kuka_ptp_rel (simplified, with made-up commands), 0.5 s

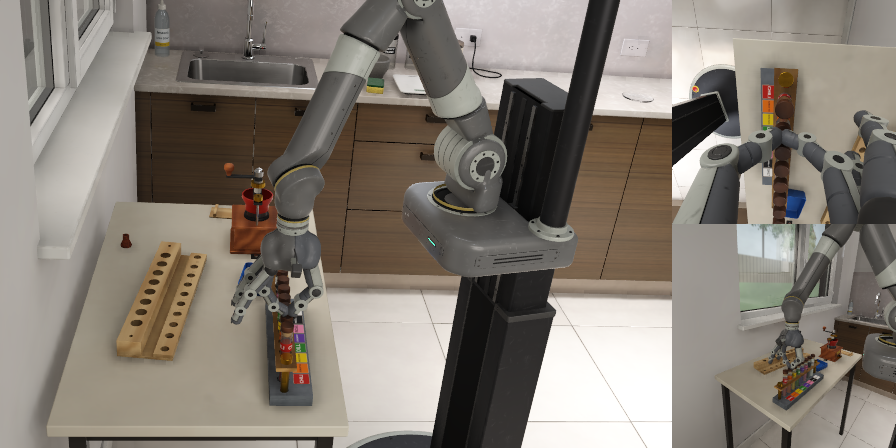R joints -1 24 12 129 -18 33 26, 458 88 172, 0 0 -100, 97 -23 0, 0, tips 0 -13 173, 30 97 175, 0 4 174, -30 97 175. Torso joints 873. Base. Camera 887 1380 1059, -33 -83 -45, -94 33 9

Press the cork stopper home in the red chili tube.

PTP_REL {A1 -0.36, A2 -2.69, A3 0.94, A4 -0.66, A5 0.36, A6 3.80, A7 -1.04}
SET_thumb({thumb_x 0.0, thumb_y 8.2, thumb_z -5.2})
SET_index({index_x 0.0, index_y -5.9, index_z 2.4})
SET_middle({middle_x 0.0, middle_y -11.1, middle_z -9.5})
SET_ring({ring_x 0.0, ring_y -5.4, ring_z 2.0})
